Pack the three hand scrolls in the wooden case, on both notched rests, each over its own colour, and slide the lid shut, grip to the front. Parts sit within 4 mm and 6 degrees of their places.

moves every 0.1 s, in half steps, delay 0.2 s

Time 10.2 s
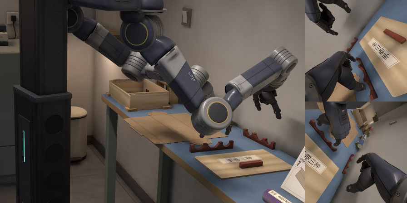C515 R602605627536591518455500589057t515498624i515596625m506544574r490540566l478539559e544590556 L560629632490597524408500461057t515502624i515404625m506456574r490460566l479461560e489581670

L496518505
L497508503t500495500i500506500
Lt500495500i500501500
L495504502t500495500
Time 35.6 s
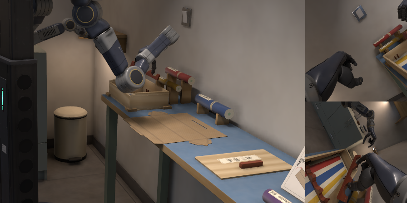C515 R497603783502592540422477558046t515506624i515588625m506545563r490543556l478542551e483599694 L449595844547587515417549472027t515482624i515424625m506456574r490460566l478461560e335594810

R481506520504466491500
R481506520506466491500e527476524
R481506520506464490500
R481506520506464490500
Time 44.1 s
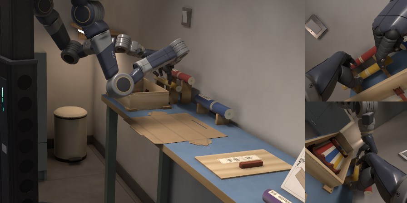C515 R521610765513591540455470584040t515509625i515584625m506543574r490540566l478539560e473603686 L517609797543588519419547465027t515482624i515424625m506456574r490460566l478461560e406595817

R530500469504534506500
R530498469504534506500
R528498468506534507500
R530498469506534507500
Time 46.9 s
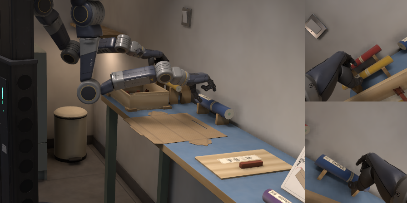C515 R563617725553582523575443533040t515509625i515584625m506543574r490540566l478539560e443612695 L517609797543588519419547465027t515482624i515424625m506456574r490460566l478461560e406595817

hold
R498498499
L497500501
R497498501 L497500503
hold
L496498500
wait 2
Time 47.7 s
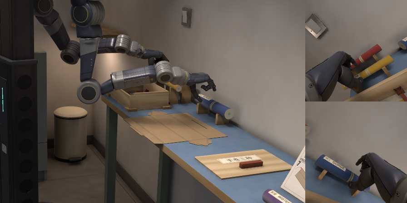C515 R563617725553582523575443533040t515509625i515584625m506543574r490540566l478539560e443612695 L517609797543588519419547465027t515482624i515424625m506456574r490460566l478461560e406595817

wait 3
L501506503
L505516504
L510526508
L513534510
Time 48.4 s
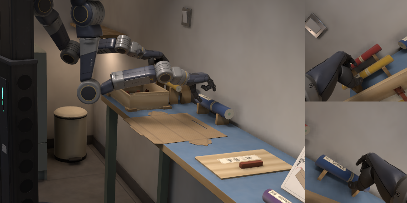C515 R563617725553582523575443533040t515509625i515584625m506543574r490540566l478539560e443612695 L517611798543588519419547465027t515482624i515424625m506456574r490460566l478461560e406596817

L513536510
L512532507t500496500i500504500
L509522506i500505500
L505514504t500496500i500505500
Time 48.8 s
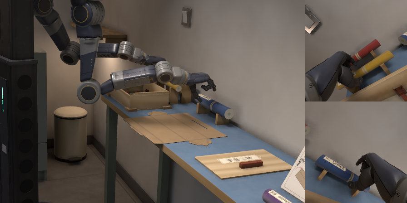C515 R563617725553582523575443533040t515509625i515584625m506543574r490540566l478539560e443612695 L520618800543588519419547465027t515482624i515424625m506456574r490460566l478461560e406596816

L501506503t500496500i500505500
Li500505500
L498500499t500496500i500505500
Lt500496500i500505500
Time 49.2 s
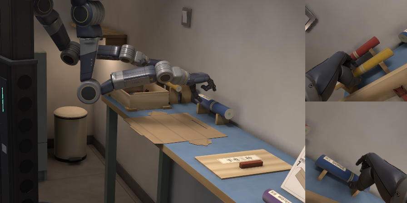C515 R563617725553582523575443533040t515509625i515584625m506543574r490540566l478539560e443612695 L522621800543588519419547465019t515477624i515430625m506456574r490460566l478461560e406596815

Lt500496500i500505500
Lt500496500i500501500
Lt501494499i501507498r500500499l500500499
Lt501487496i502515495m500500497r501500497l501500497
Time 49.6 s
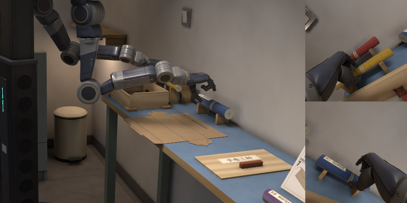C515 R563617725553582523575443533040t515509625i515584625m506543574r490540566l478539560e443612695 L522621800543588519419547465014t515474624i515433626m506456574r490460566l478461560e407596815

Lt502481494i503521493
Lm500500497r500500497
Lt501481495m500500497r500500497l501500497
L498494499m500500497
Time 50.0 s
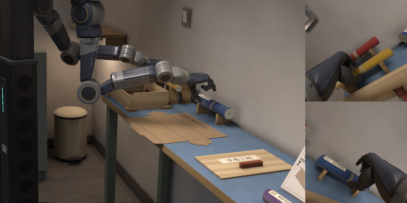C515 R563617725553582523575443533040t515509625i515584625m506543574r490540566l478539560e443612695 L522621800543588519419547465012t515472624i515435625m506456571r490460564l479461557e406596815

L498486499m500500497r500500497
L494464498m500500497r500500497l500500498e506490511
L485446494501500498500e503490514
L459452483502500494500t502480494m500500497r500499497l500499498e481508505
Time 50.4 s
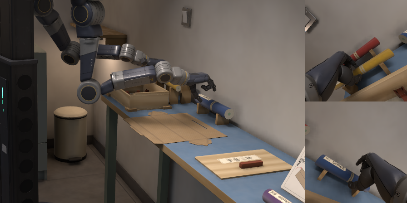C515 R563617725553582523575443533040t515509625i515584625m506543574r490540566l478539560e443612695 L522619800543588519419547465012t515473624i515436625m506456568r490460560l479461555e407596815

L434472471504500491500e453530489
L421492461505500489500m500500497l500499498e431544474
L419506461505500487500e421546461
L437516470506500490500m500499498r499499499l500499499
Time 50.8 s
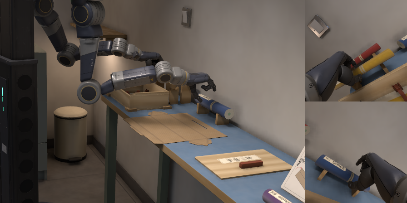C515 R563617725553582523575443533040t515509625i515584625m506543574r490540566l478539560e443612695 L512611796547586520421551466012t515473624i515436625m506456565r491459557l479460552e402598816

L463522481
L484524491501500498500
L494518498r500498499l500499500
L496510498
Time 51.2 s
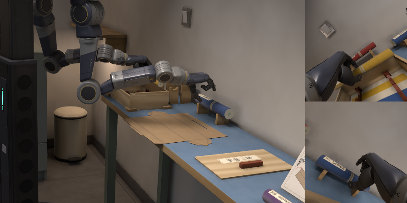C515 R562616725553582523575442533040t515509625i515584625m506543574r490540566l478539560e443612695 L501614790552582523424557468012t515473624i515436625m506455563r490459557l478459551e387606808

L497504501
hold
hold
hold
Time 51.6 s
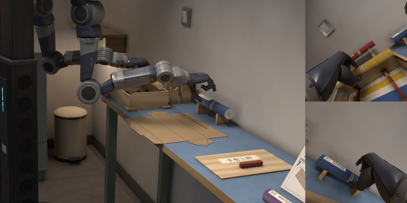C515 R563617725553582523575443533040t515509625i515584625m506543574r490540566l478539560e443612695 L501617790553582523424557468012t515473624i515436625m506455563r490457556l478458551e385607807

L496508500500498500500
L496520500
L496540500498498499500
L497556503e486506488
L497560501e487504490
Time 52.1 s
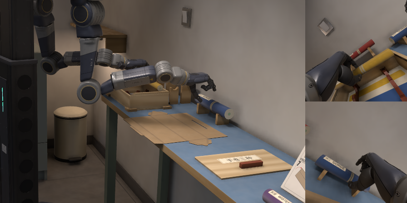C515 R563617725553582523575443533040t515509625i515584625m506543574r490540566l478539560e443612695 L500619790552582523425557467012t515473624i515436625m506455563r490457556l478458551e384608805

L497552501e491504490
L496536498e495504491
L496522498e499502497
L497510501
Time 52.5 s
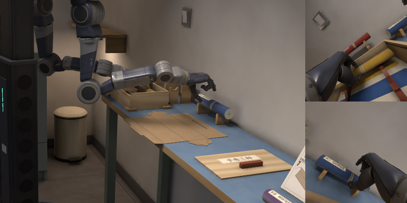C515 R563617725553582523575443533040t515509625i515584625m506543574r490540566l478539560e443612695 L500632791552582523425557466012t515473624i515436625m506455563r490457556l478458551e381609803

L497504501t502485496i502514496
Lt501495499i501505499
Lt500501500i500499500
Lt500503500i500499500
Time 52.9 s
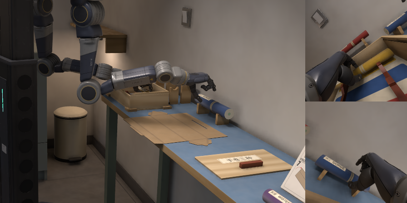C515 R563616725553582523575442533040t515509625i515584625m506543574r490540566l478539560e443612695 L500635790553582523425557467012t515473624i515435625m506455563r490457556l478458551e381609802

Lt500504500i500498500
hold
hold
Li500501499
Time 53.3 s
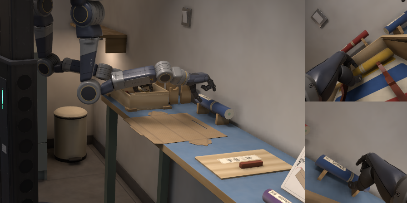C515 R563617725553582523575443533040t515509625i515584625m506543574r490540566l478539560e443612695 L500635790552582523425557467016t515475624i515432626m506455563r490457556l478458551e381609802

hold
hold
hold
L493490497
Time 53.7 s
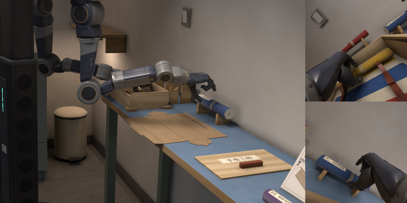C515 R563617725553582523575442533040t515509625i515584625m506543574r490540566l478539560e443612695 L500635791552582523425557467018t515477624i515432625m506455563r490457556l478458551e381609802

L487478495
L481460492m500501502r500501502l500501501
L480442492t500505500i500494501m500501506r500502504l500502503
L496426500t500510500i500488501m500500507r500501503l501502506
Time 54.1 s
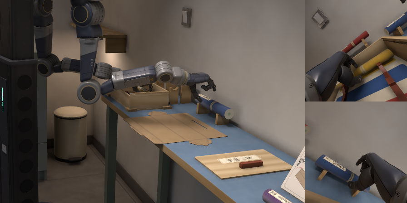C515 R563617725553582523575443533040t515509625i515584625m506543574r490540566l478539560e443612695 L499633790552582523425557467018t515477624i515432625m506455563r490457556l478458551e380610801

L517420511m500500506r500501506l500501504
L546426521i500493500m500500506l500500502e577468561
L568438530r500500504l500500502e589456562
L576442535r500500502e587452550
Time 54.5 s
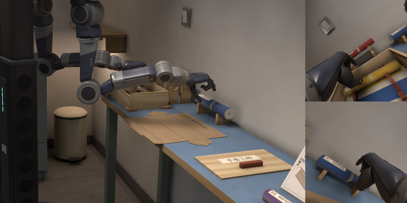C515 R562616725553582523575442533040t515509625i515584625m506543574r490540566l478539560e443612695 L499618790552582523425557467030t515484624i515422626m506456569r490459560l478460556e383609804

L576444537r500500502e580450541
L571448533501502498500m500500501l500500502e570452530
L563456530e558456521
L548480526r500501501l501500501
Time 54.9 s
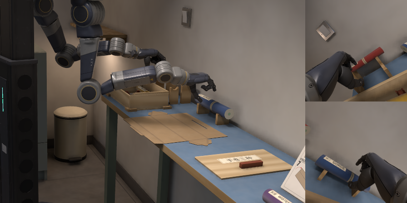C515 R563617725553582523575443533040t515509625i515584625m506543574r490540566l478539560e443612695 L515605798552582523425557466034t515487624i515420626m506456574r490459564l478460558e402598816

L534500518l501501501
L518508509
L507508505
L501506503
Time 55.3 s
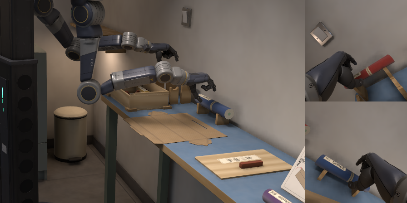C515 R563617725553582523575443533040t515509625i515584625m506543574r490540566l478539560e443612695 L528600803552582523425557467034t515487624i515420626m506456574r490460566l479460559e412591818

L499504502
hold
hold
hold
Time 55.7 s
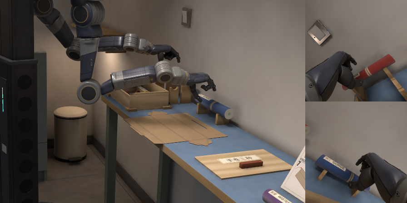C515 R563617725553582523575442533040t515509625i515584625m506543574r490540566l478539560e443612695 L529602803553582523425557467034t515487624i515420626m506456574r490460566l479461560e412591818

R501506503 L501506503
R506514507 L507514505
R512524513500498500500 L514524508502502501500
R516532515 L520530510
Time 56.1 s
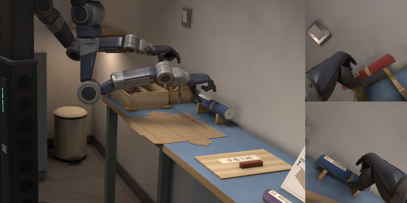C515 R563618725553582523575443533040t515509625i515584625m506543574r490540566l478539560e443612695 L530603804553582523425557467034t515487624i515420626m506456574r490460566l479461560e412591818

R518534514 L520532510
R517530511t500505500i500495500 L516528509t500496500i500504500
R512522507 L510520506t500495500i500505500
R507512505t500505500i500495500 L505512504t500495500i500505500
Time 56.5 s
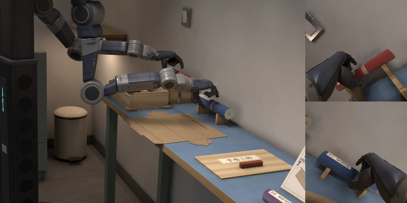C515 R567625728552582523575443533040t515509625i515584625m506543574r490540566l478539560e446612694 L534610806552582523424557468034t515487624i515420626m506456574r490460566l479461560e414591816

R501506503t500504500i500495500e508498490 L502506501t500496500i500505500
Ri500495500 Lt500496500i500506500
R499498497t500503500i500495500 Lt500496500i500506500
Rt500504500i500499500 Lt500496500i500506500
